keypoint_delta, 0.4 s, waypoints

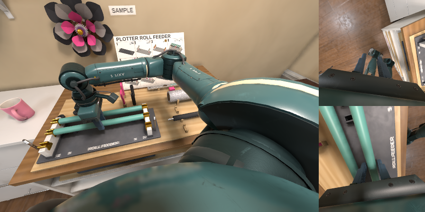R -232 373 276, 0 100 -1, 23 0 -97, 32. L -447 244 -102, 0 100 0, 42 0 91, 32. Base. Head -45 45. Camera 1295, 0 71 71, 100 0 0

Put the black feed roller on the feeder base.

R501487500497500506501500494 L500500500 E501500
